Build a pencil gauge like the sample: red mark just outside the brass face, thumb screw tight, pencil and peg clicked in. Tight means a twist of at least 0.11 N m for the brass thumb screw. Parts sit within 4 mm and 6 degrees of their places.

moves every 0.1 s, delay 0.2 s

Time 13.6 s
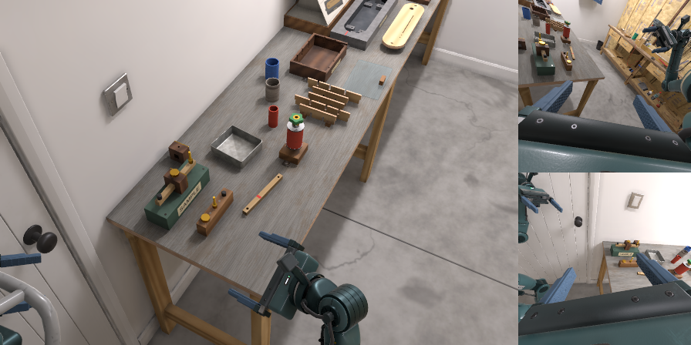C549 R495698361429540559547464581110e531738286 L393715362589530533540480411110e341767315

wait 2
B499499501
B499498502
B499496504
B498495505
B497494505
B496493506
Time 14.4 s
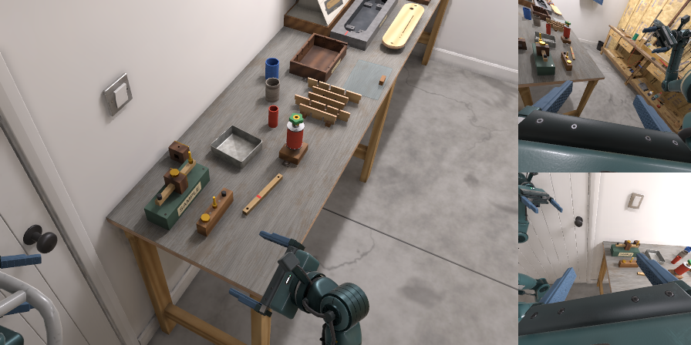C549 R496698362429540558546464581110e531738286 L393715362589530534541480411110e341767315

B496492508
B496491509
B496489510
B495488511
B494487512
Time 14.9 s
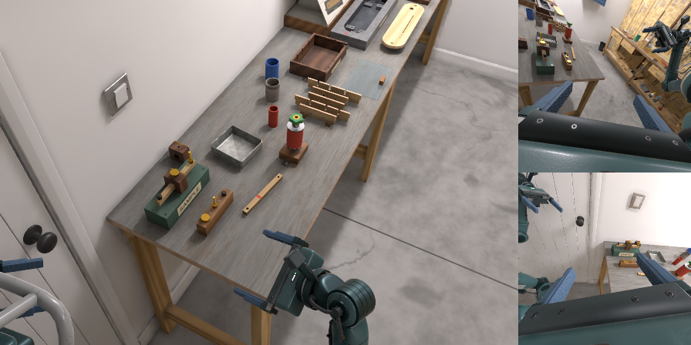C549 R498699363427540556544464582110e535738288 L395715360588530536543480412110e345767311

B493486513
B493485514
B493484515
B493483516
B492482517
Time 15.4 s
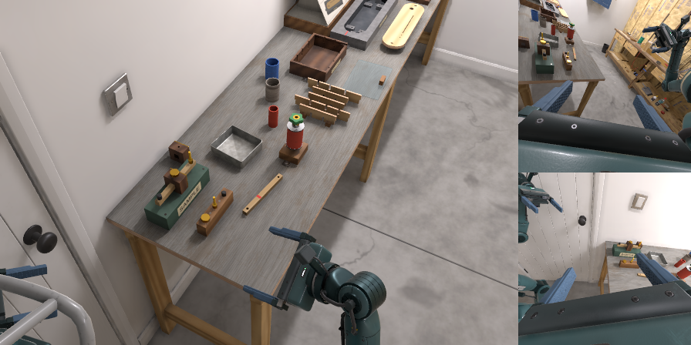C549 R502699364425540552540464584110e542738291 L399715356586530541548480414110e351767305

B491481518
B491480519
B491479520
B490478521
B489477522
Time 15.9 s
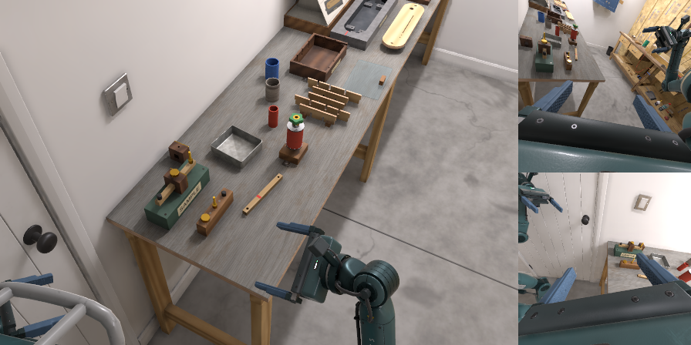C549 R506698366421540547534464587110e552738296 L405715351583530547553480418110e360767298

B489475523
B489474524
B489474525
B488473525
B488472526
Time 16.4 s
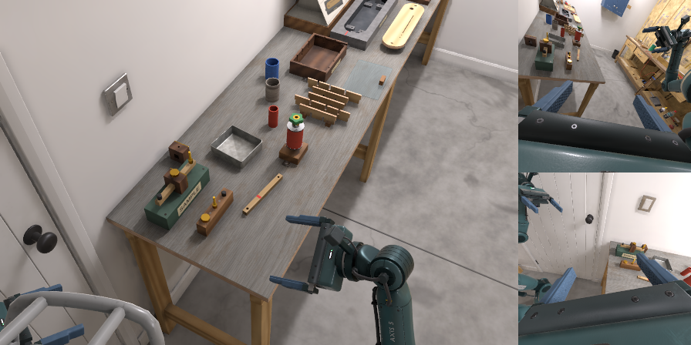C549 R512699370417540540526464589110e563738304 L412715346579530554560480423110e372767289

B488471527
B487471528
B486470529
B486469529
B486468530
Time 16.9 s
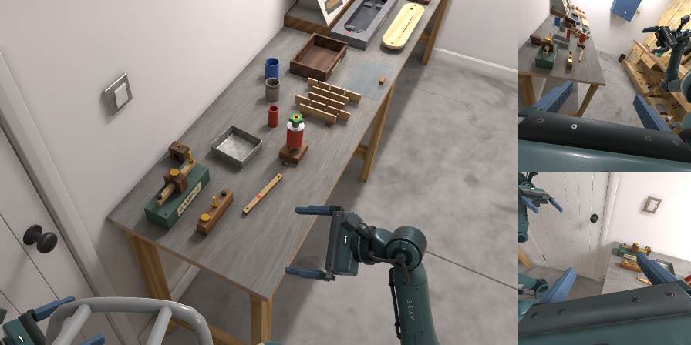C549 R518699375414540531516464592110e576738315 L421715341573530562568480430110e387767280

B486467531
B486466531
B485465532
B485465533
B485465533
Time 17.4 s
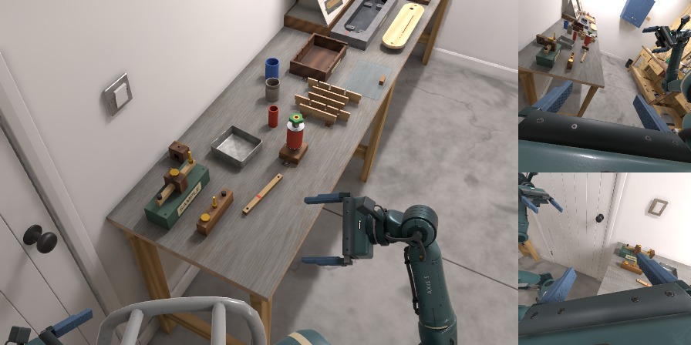C549 R525698381411540521505464593110e589738328 L433715336565530570576480438110e405767271

B485464533
B484463534
B484463535
B484463536
B484462536
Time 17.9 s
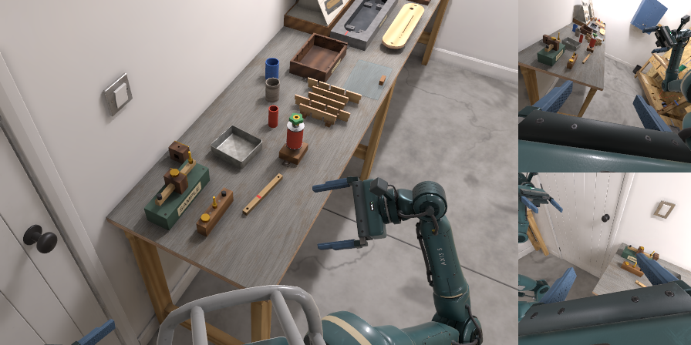C549 R531699389409540509493464593110e602738344 L446715332555530578583480449110e427767264

B483461536
B483461536
B483460537
B483460537
B483460538
